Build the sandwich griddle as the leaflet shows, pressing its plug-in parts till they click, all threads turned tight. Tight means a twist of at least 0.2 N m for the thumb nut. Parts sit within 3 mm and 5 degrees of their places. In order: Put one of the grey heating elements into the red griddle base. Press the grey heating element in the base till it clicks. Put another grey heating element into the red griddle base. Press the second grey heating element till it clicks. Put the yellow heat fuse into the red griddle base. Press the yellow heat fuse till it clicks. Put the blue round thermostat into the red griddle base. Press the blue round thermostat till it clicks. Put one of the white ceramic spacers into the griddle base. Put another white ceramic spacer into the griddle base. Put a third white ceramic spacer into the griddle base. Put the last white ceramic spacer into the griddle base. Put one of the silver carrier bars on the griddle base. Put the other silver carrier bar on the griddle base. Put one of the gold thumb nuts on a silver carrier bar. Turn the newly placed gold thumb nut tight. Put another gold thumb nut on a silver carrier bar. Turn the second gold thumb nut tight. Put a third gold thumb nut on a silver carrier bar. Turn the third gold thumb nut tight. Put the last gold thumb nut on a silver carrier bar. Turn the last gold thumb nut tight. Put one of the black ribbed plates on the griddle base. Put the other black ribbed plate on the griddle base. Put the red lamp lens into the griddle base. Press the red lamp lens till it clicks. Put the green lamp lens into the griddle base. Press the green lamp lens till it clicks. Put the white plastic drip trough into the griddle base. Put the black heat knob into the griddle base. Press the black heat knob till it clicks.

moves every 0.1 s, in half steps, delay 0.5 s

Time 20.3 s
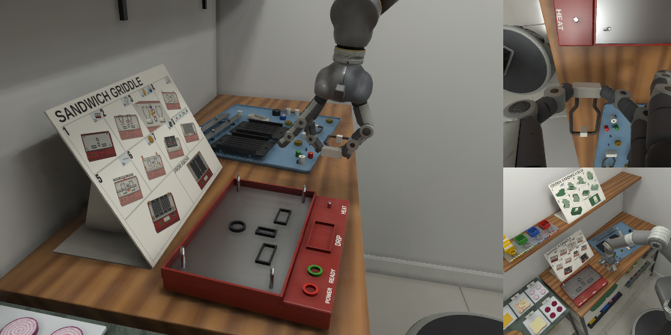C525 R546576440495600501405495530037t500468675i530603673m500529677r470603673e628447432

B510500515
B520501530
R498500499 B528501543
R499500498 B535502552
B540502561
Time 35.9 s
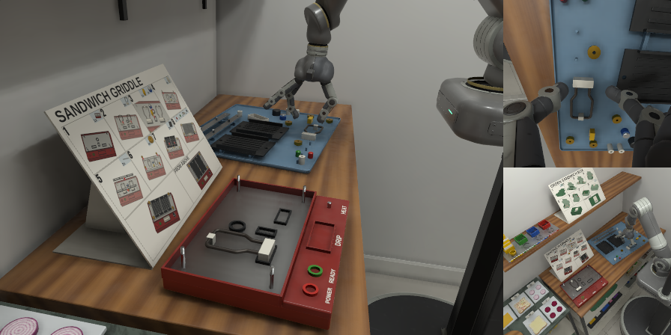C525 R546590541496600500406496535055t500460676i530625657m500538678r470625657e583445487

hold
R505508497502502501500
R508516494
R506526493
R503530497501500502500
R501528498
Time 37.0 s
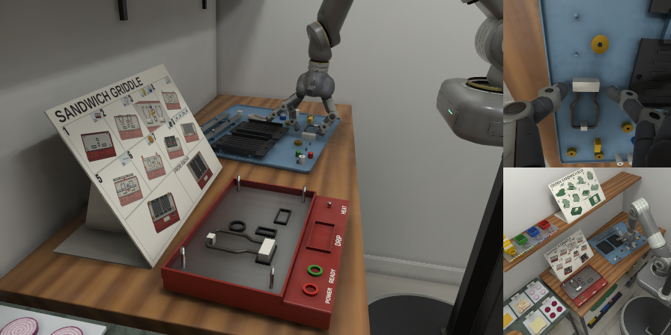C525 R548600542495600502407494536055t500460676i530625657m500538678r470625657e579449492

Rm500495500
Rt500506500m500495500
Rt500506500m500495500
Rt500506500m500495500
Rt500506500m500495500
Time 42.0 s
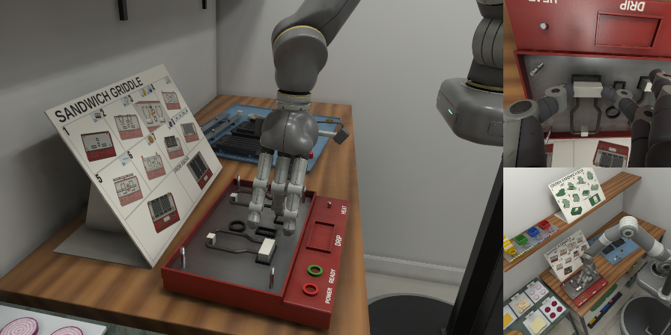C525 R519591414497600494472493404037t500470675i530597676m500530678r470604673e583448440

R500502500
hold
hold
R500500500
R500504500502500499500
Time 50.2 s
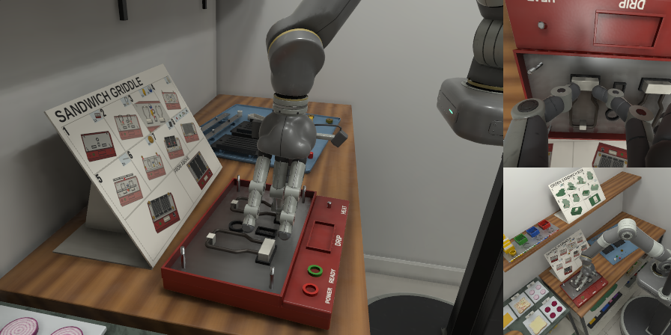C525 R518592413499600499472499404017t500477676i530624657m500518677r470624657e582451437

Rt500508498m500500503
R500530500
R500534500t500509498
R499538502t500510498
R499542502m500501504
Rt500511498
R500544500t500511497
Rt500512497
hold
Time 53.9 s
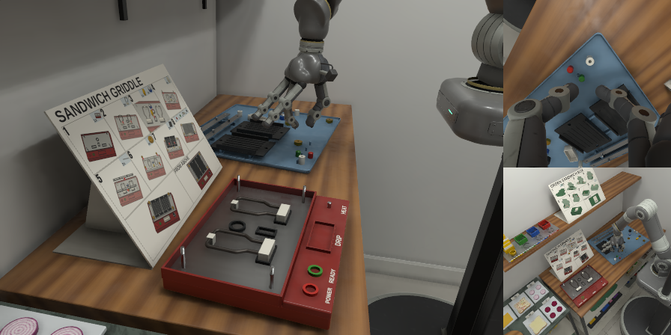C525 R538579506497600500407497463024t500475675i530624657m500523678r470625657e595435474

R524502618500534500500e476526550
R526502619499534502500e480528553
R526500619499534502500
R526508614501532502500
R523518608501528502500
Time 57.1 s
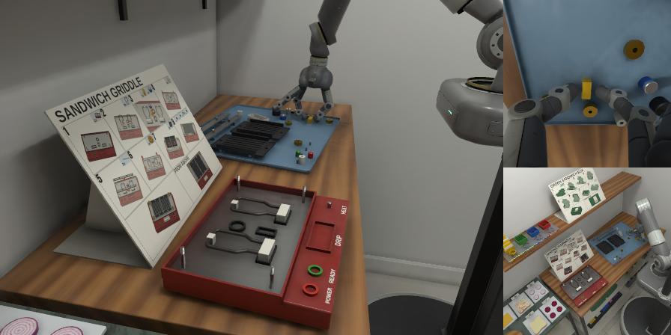C525 R555602584495600501407495536024t500475675i530624657m500523678r470625657e578463516

Rt500505500m500495500
Rt500506500m500495500
Rm500495500
Rt500501499m500498499
Rt500504498i500498502m500492497r500499501
Rt500509496i500494505m500485493r500495505
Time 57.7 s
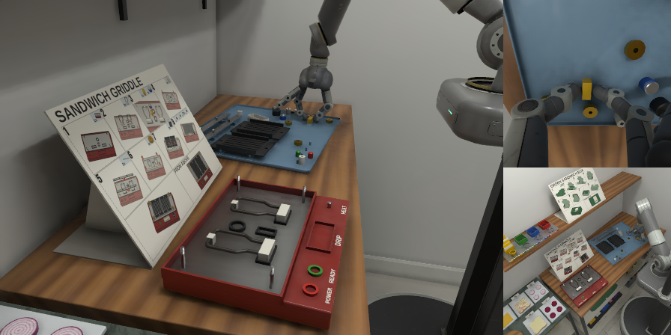C525 R555602584495600502407495536016t500479676i530624657m500518678r470625657e578463516

Rt500511495i500493506m500482492r500491508
Ri500492506r500492507
Rt500511496i500492506r500492506
Ri500492506r500492506
Ri500492505r500494504
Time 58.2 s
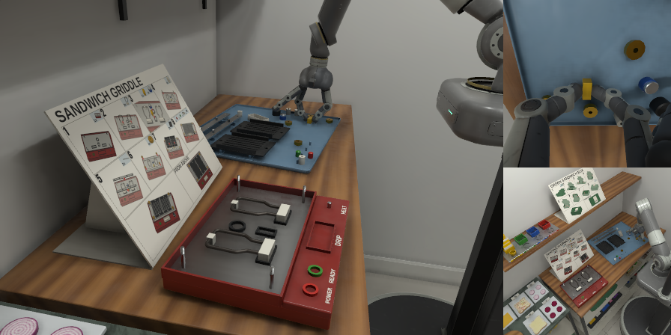C525 R555602584495600502407495536010t500482676i530624658m500515678r470624658e578463516

Ri500492505
R500498500i500492505
R500488500i500492505r500497502
R499474498r500495503e500486484
R499454489
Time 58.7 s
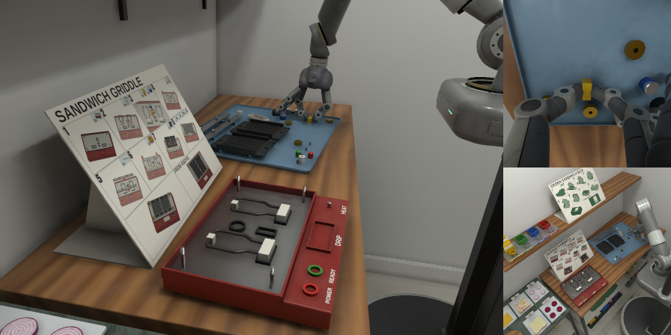C525 R555602584495600502407495536008t500483675i530610668m500514678r470609670e578463516

R495436478500498500500
R489424456500494500500
R483424431500488500500r500498501
R477442407501482498500
R473464391501476498500
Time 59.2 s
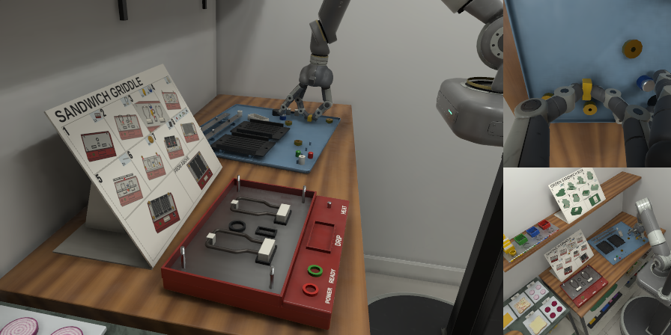C525 R554596583495600502407495536008t500483675i530600675m500514678r470604673e578459513

R471484385499470498500
R471496385499468498500r500498501e514474440
R471500383499468498500
R472500381499468498500
R473500383501468498500
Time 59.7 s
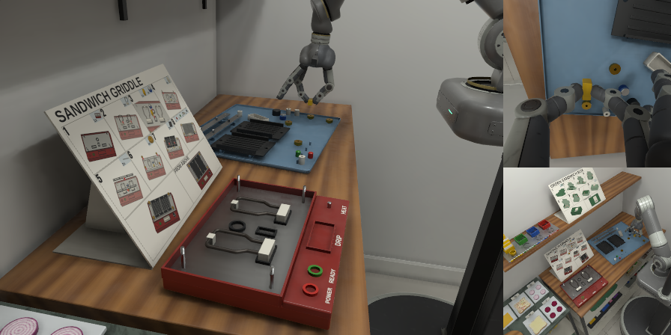C525 R550580566494600502403494525008t500483675i530599675m500514678r470602674e586444496

R473500383500468500500
R471500383498470499500
R471500385498468499500
R471500385498468499500
R471498383498468499500e503496457
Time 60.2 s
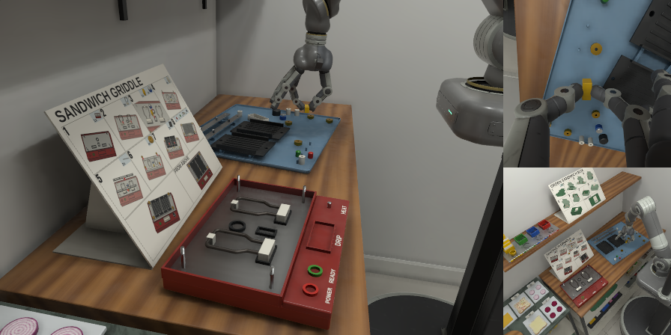C525 R542579530496600501400496492008t500483675i530599675m500514678r470600674e591438481

R471500383499468498500
R471500383498468499500
R471500383498470499500
R473498385498470499500
R471500383500468500500
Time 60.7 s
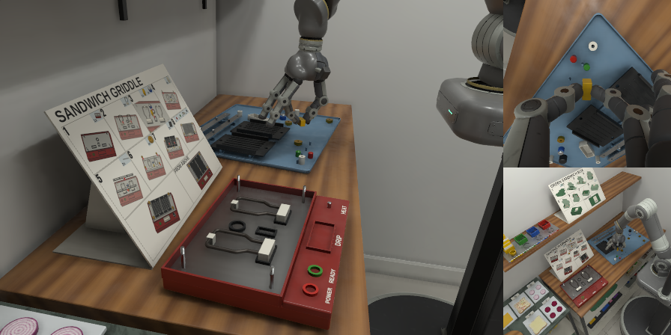C525 R535579501496600499406496465008t500483675i530599675m500514678r470600674e595435469

R471500383499468502500
R471500383498468501500
R471500385498468501500e486518459
R471500385498468501500
R473500383498468499500
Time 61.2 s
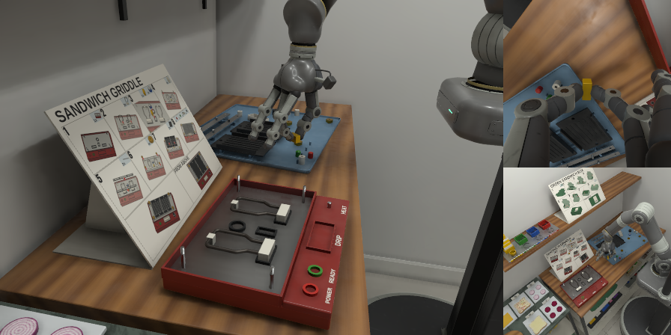C525 R527579469498600498421497439008t500483675i530599675m500514678r470600674e594437459

R471498383498468499500
R471502385498470501500
R473512391498472501500
R477524401498474501500
R479542422498482501500e470542457
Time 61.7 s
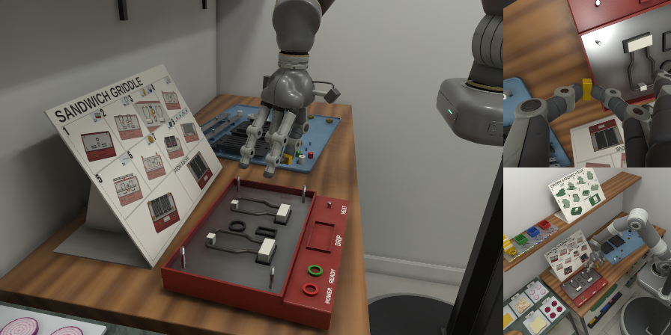C525 R519579436498600497444496417008t500483675i530599675m500514678r470600674e590441447

R486552444499492502500
R492546469499496502500
R495530486
R499514498
hold
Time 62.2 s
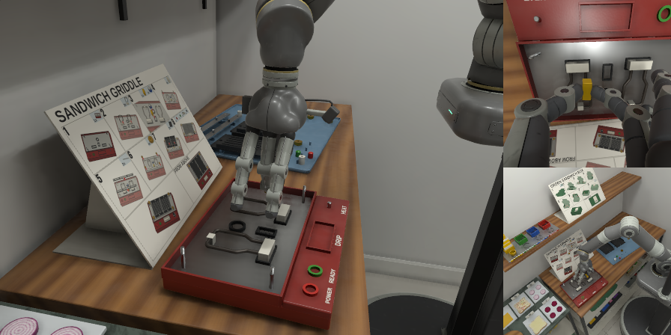C525 R512583406499600496468495405008t500483675i530599675m500514678r470600674e582451436

hold
hold
hold
hold
R500504500
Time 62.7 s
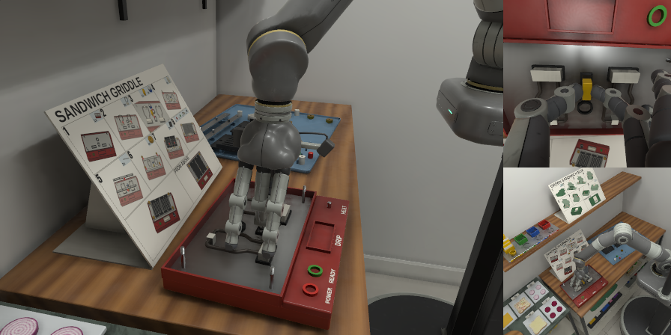C525 R510592400499600496470495405008t500483675i530599675m500514678r470600674e578456432

R500506500498500499500
R500508500
R499508502
R502504501
hold
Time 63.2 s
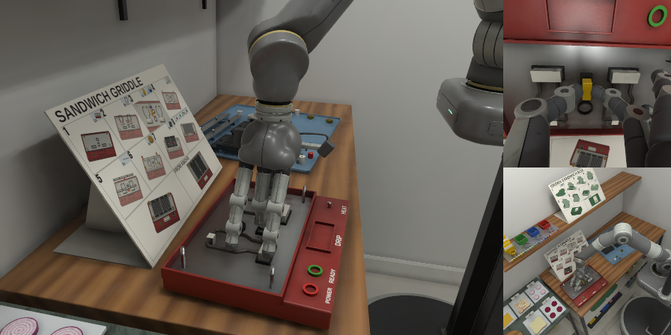C525 R510592400499600495470495405008t500483675i530599675m500514678r470600674e578457432

hold
hold
R500502500
R500506500
R500508500
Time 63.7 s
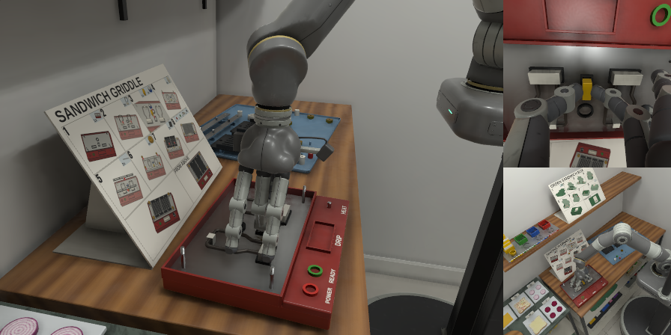C525 R510594400499600494470494405008t500483675i530599675m500514678r470600674e577457432

R498506499
hold
hold
hold
Rt500506498m500491497
Rt500501500m500499500
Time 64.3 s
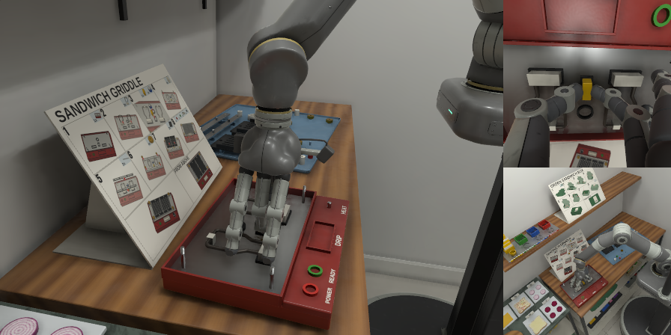C525 R510595400499600494470494405008t500483675i530599675m500514678r470600674e577458432

Rt500498500m500501500
Rt500497500m500502500
Rt500497499m500503499
hold
Ri500506497m500503500r500506497
Rt500499500i500514491r500514491
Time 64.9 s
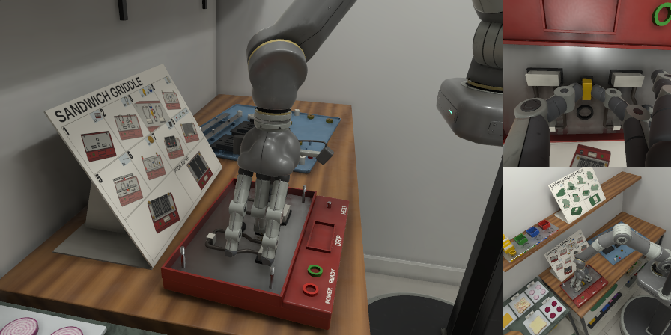C525 R510595400499600494470494405010t500482676i530599675m500516678r470600674e577458432

R502496501t500499501i500517488r500518488
R502484501i500515489r500515489
R500478500502500501500i500512491r500511491
R500478500504500501500i500508494
R501486498r500503497
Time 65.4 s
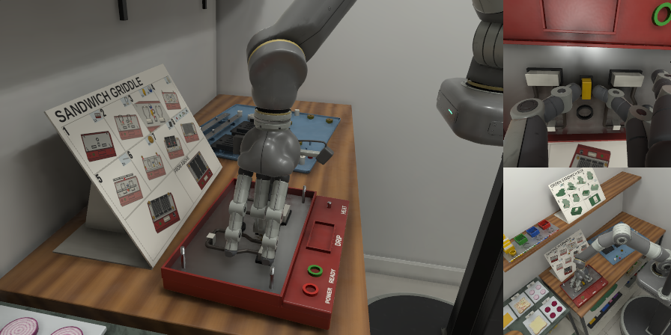C525 R510595400499600494470494405017t500479675i530603673m500519678r470604673e577458432

Ri500502498r500504496
Rm500501500
Rt500505500m500496500r500504496
hold
Rt500505500m500496500
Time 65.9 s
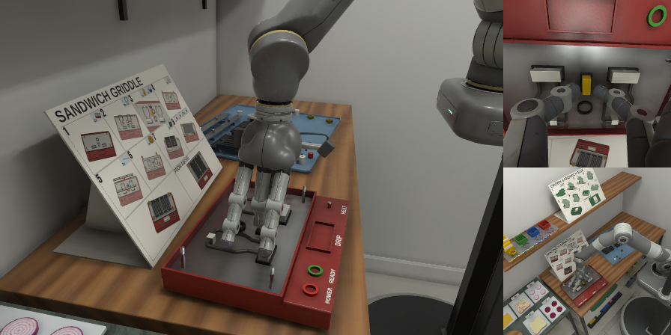C525 R510591399498600496470496405019t500478676i530623658m500520678r470621660e579456432

Rt500505500m500496500
Rt500505500m500496500
Rt500505500m500496500
Rt500505500m500495500
Rt500505500m500495500
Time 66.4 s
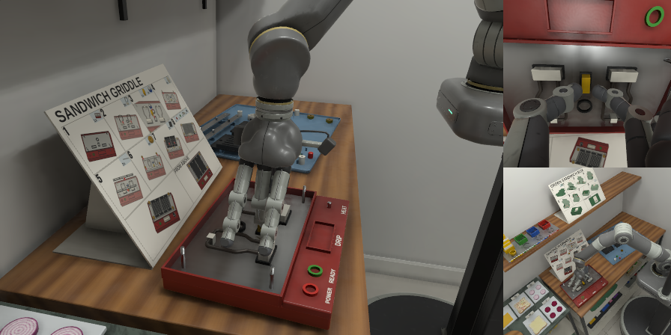C525 R510590399498600496470496405010t500482676i530622659m500516678r470620661e579456432

Rm500495500
R500506500t500503498i500502498m500496498r500504496
R499512502t500506498i500497503m500492497r500499501
R499520502t500504499i500496504m500495498r500498502
R500524500t500504499i500496503r500498501
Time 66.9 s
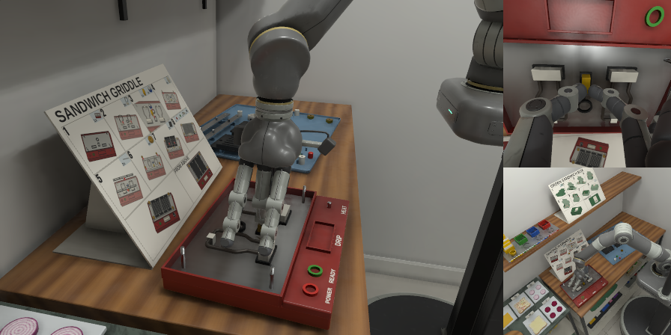C525 R510590399498600496470496405000t500489676i530622659m500510678r470620661e579456432

R502530501t500507497m500490496
R501536498t500515493i500499501m500477489r500499501
R501540498t500523488i500499500m500465480r500492505
R500544500i500498502r500492506
R500546500i500496503r500492505
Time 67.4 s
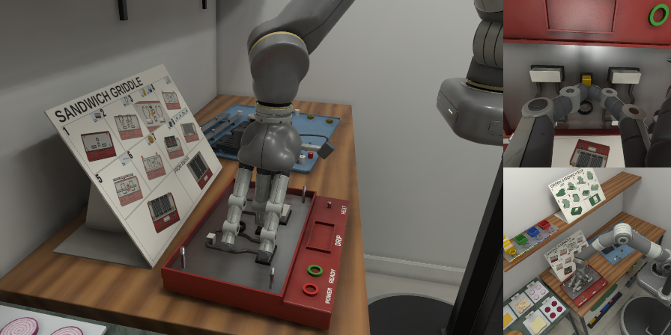C525 R510592400498600496470496405000t500490676i530618663m500509678r470617663e578457431

Ri500492505r500492505
Ri500494504r500493504
Rr500493504
R500542500i500496502r500494503
R500532500
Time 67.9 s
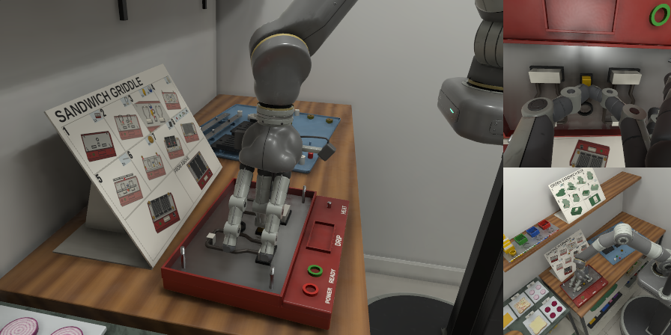C525 R510593400497600496470495405000t500492674i530612668m500509677r470608670e578457431

R500518500t500520490i500498501m500466481r500497501
R500502500t500512494i500506497m500477488r500505497
R502484501t500501499i500515490m500492496r500516490
R501472504500502500500t500484502i500513491m500512501r500521487
R501464511t500479501i500508494m500519501r500519487
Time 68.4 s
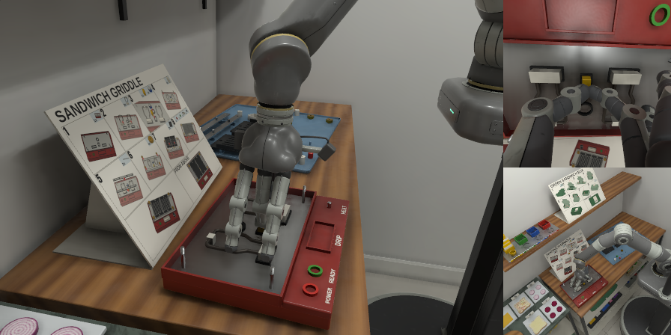C525 R510593400498600496471496405000t500492674i530603673m500509677r470599674e578457431

R504454530500506500500t500481501i500505496r500512491
R506446555501512498500i500505496
R509458589501524498500i500505496
R511480613501534498500i500505496r500502498e523468537
R513494621501538498500i500504496
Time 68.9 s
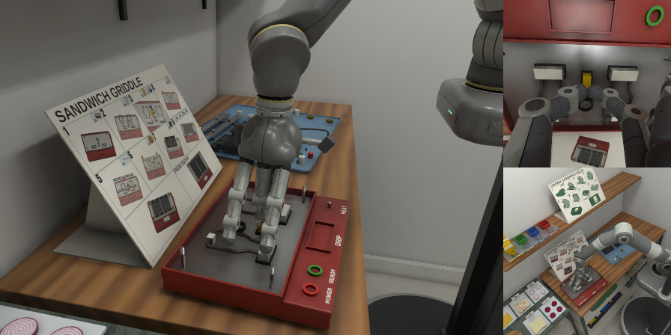C525 R510588401498600496470496405013t500481675i530617664m500517677r470619662e580454433

R513498621502540499500
R513500623502540499500r500503497
R515502624501540498500
R513502623501540498500
R513500623502542499500
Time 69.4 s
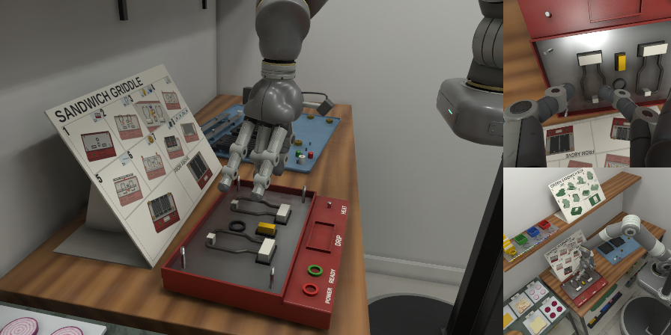C525 R513579425498600497447496415035t500470676i530623659m500528678r470623659e587445444

R513500623502540501500e501494529
R515500624502540501500e496496530
R515500624502540499500e491500533
R513500623501540498500e489504534
R513502621500540500500
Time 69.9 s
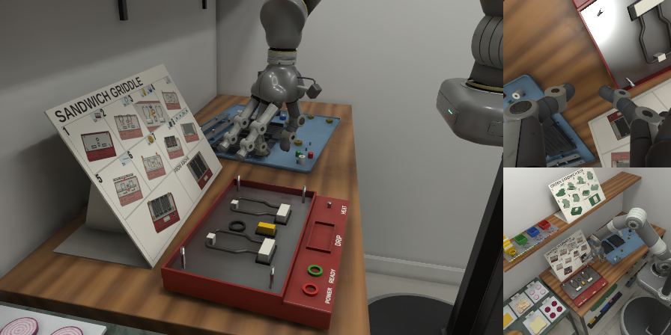C525 R517579460498600498419498442035t500470676i530624657m500528678r470623659e588441455

R513502621502540501500
R515500624502540501500
R513500623502540501500
R515500624500540500500
R513500623500540500500e473522540
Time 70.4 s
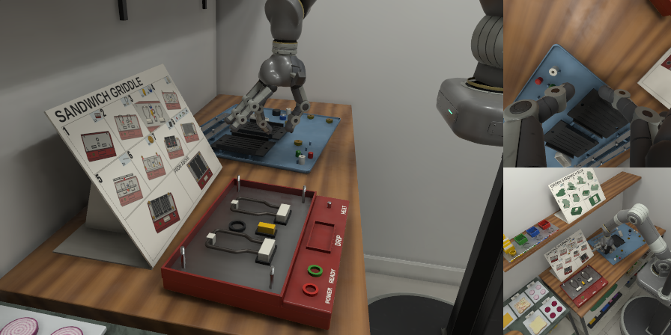C525 R521579497498600499402498481035t500470676i530624657m500528678r470623659e586441465

R513500623502540501500
R513500621502540501500
R515500624502540501500
R515500624501540502500
R513500621501540502500
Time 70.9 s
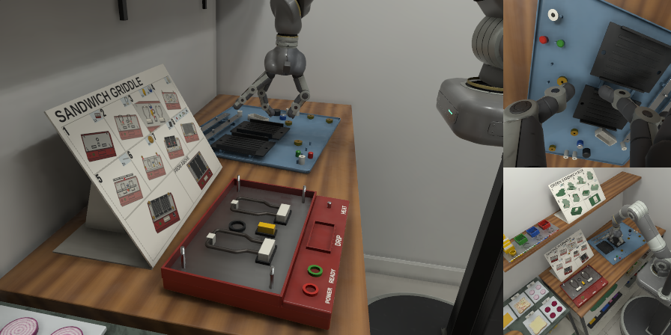C525 R524579528498600500401498516035t500470676i530624657m500528678r470623659e580445477

R513502621501540502500
R512508619501538502500e474552559
R512518611501534502500
R510538586502524501500
R508552562502514501500
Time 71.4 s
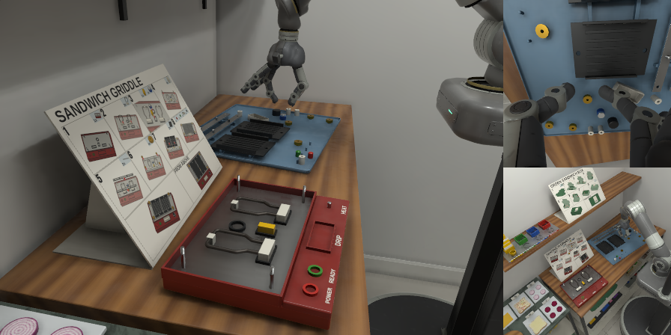C525 R528579562498600501415497552035t500470676i530624657m500528678r470623659e573454492

R503546536
R500532516
R499516504501500502500
hold
hold
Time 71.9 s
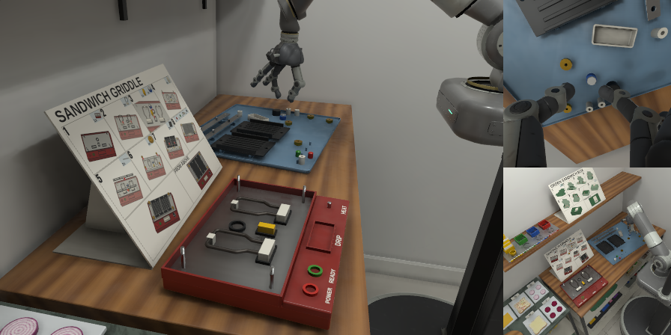C525 R531588590498600502433497574035t500470676i530624657m500528678r470623659e567470508

hold
R500512500
R500526500
R500536500501500498500
R501540498
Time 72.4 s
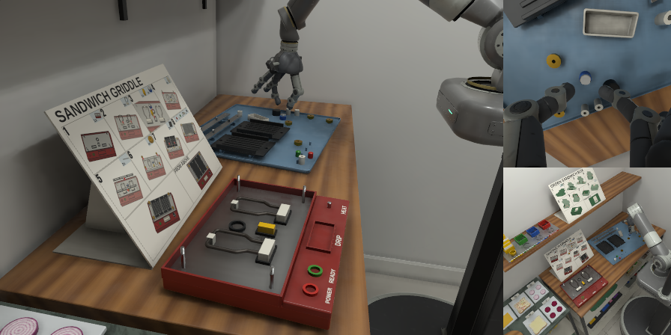C525 R531591591497600502433496574035t500470676i530624657m500528678r470623659e566473511

R501538498
R500528500
R500514500
hold
hold
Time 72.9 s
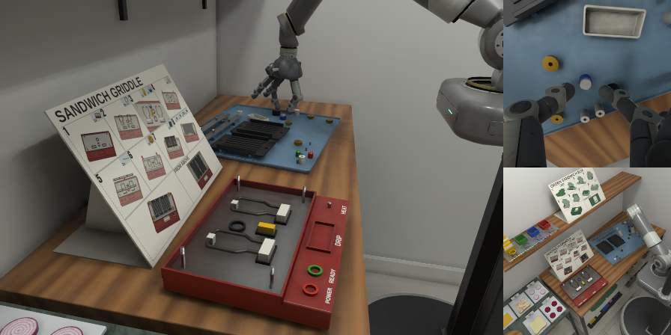C525 R531599591498600502433497574035t500470676i530624657m500528678r470623659e565477512

Rt500504500m500496500r500502498
Rm500495500
Rt500504500
Rt500504500m500495500
Rt500504500m500495500
Rt500504500m500495500
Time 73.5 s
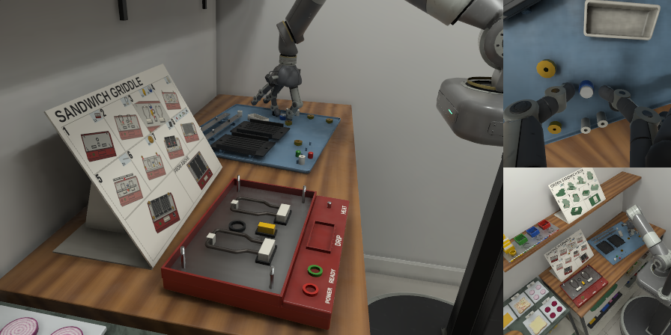C525 R531602591498600503433497574035t500470676i530624657m500528678r470622659e564478513

Rt500504500m500495500
Rt500502499i500499501m500496498
Rt500506498i500495505m500490496r500499500
Rt500510496i500493506m500484493r500496504
Rt500511496i500493506m500484494r500493505
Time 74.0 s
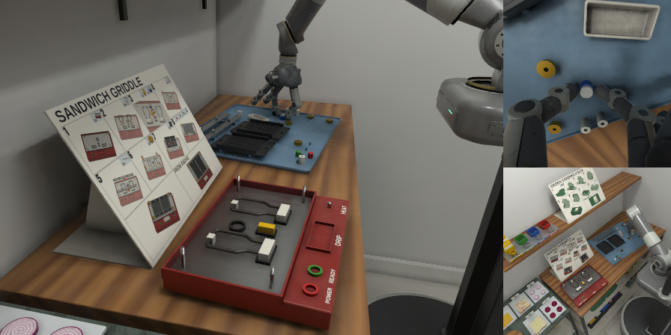C525 R531602591498600503433497574022t500475676i530624657m500520678r470622660e564478513

Rt500511496i500492506m500484494r500493505
Ri500492506r500492506
Ri500492506r500492505
Ri500492505
R500498500i500493504r500497502
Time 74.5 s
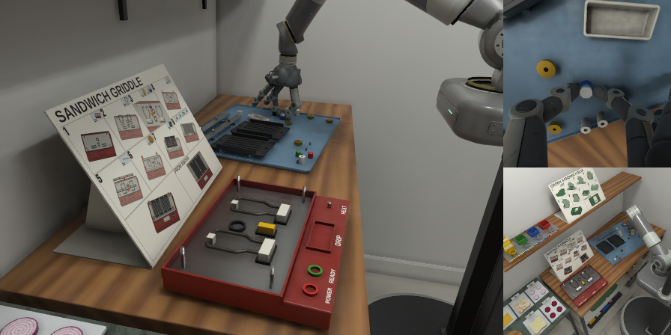C525 R531602591498600503433497574018t500477675i530617663m500518677r470614665e564478513

R500488500i500495503r500495503
R499474498i500494503
R499454489r500497501
R496438476500498500500i500496502r500498501
R491424454500494500500i500496502r500498501e511444449
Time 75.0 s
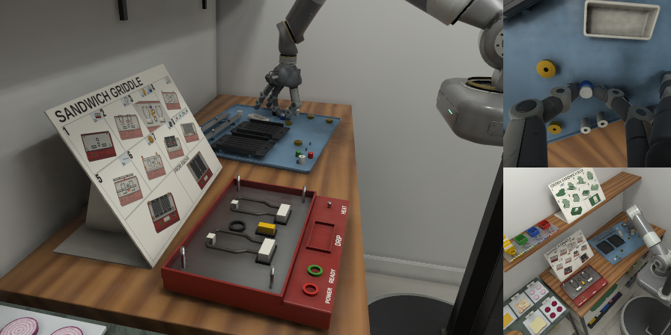C525 R531602591498600503433497574018t500477675i530606671m500518677r470606671e564478513

R488422429500492500500i500496502r500496502e514438433
R483438407501486498500e516440426
R481462392499480498500e515448427
R477484382499478498500i500498501r500498500
R478496380499476498500
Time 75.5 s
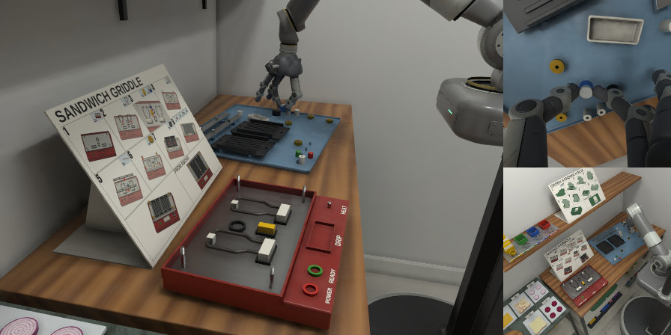C525 R530586584497600503431496572018t500477675i530599675m500518677r470600674e567469506

R478500380499476498500r500498501
R477500382499476498500
R478500380498474499500
R476500380498474499500
R477500382500476500500e515484442
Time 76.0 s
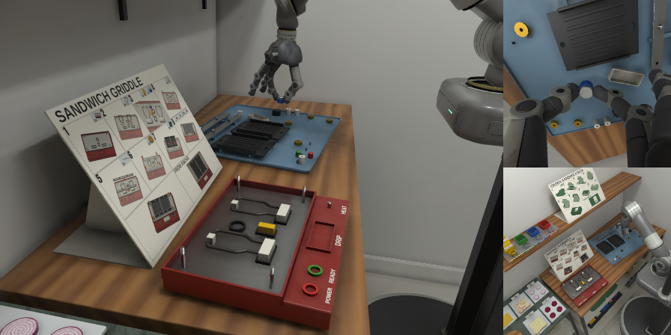C525 R524579553497600503418496557018t500477675i530596676m500518677r470596676e572454486

R478500380501476498500
R478500380499476498500
R480500381498476499500
R477500382498476499500
R477500382498476499500
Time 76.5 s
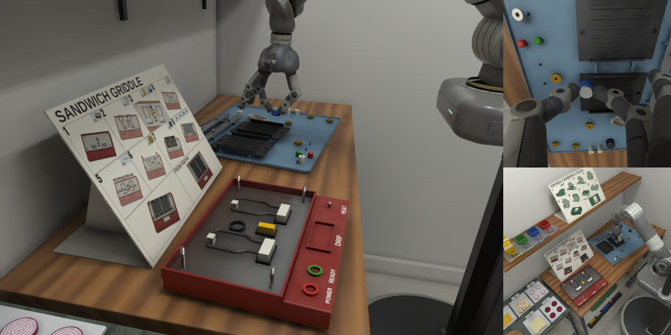C525 R518579523497600502408497538018t500477675i530595676m500518677r470595676e577447470

R478500380498474499500
R477500382500474500500e509504451
R477500382500476500500e508508448
R478500380498476499500
R479500383498476499500
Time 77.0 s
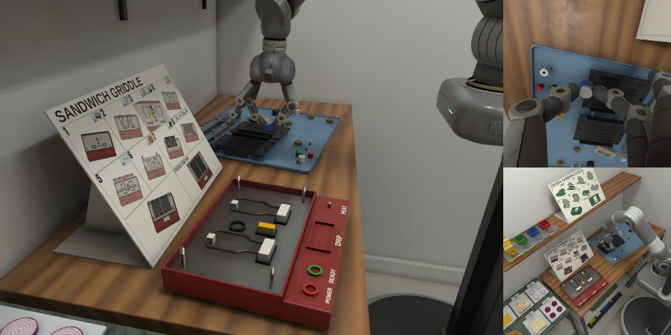C525 R512579490498600501401498516018t500477675i530595676m500518677r470595677e581445457

R477498382499476502500
R477500382499476502500
R478500380498474499500
R477500382498474499500e496524453
R479502385499476502500e494528451
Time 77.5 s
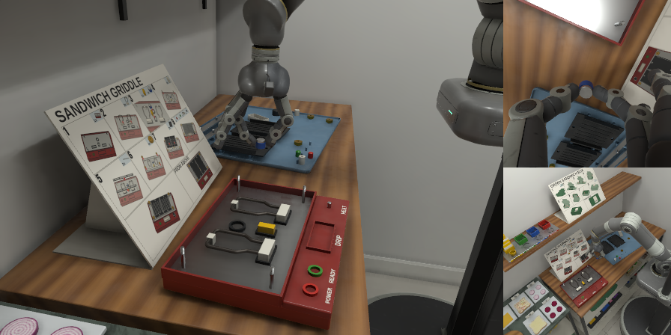C525 R506579457498600500400498492018t500477675i530595676m500518677r470595677e583447445

R481512385499478502500
R482524398498482501500
R484542421498488499500
R490552446500492500500
R494546467499496502500
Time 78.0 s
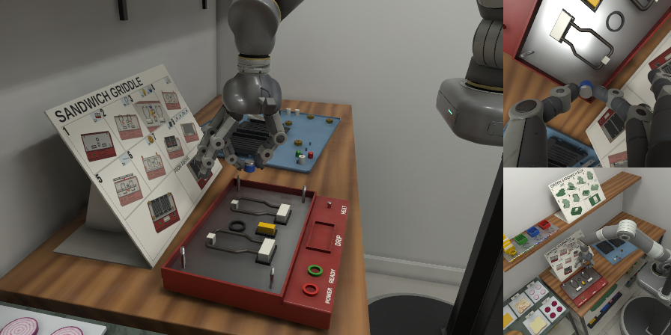C525 R500579424498600500405498468018t500477675i530595676m500518677r470595677e582453433

R498530483
R499514496
hold
hold
hold
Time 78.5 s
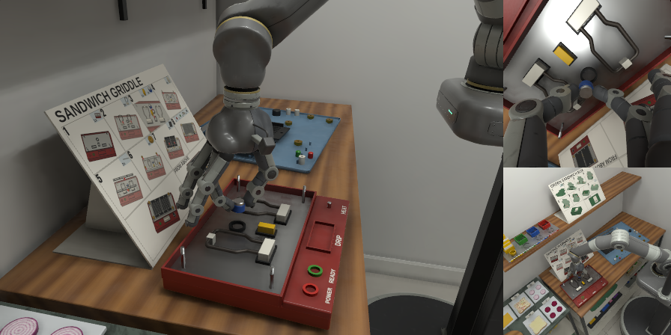C525 R497590404498600500409498458018t500477675i530595676m500518677r470595677e577464424

hold
hold
R499498502
hold
hold
hold
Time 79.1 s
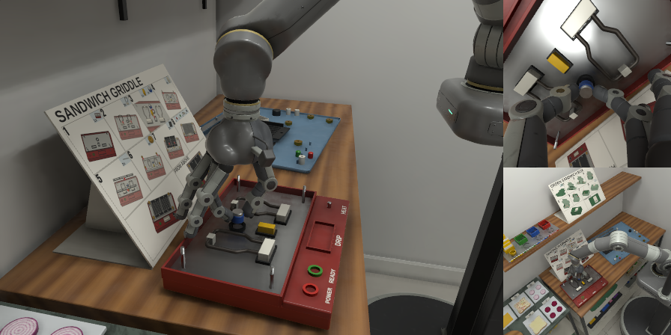C525 R497592404497600499409497458018t500477675i530595676m500518677r470595677e576465423

R500504500
R500508500
R500510500
R500508500501500498500
hold
R500502500
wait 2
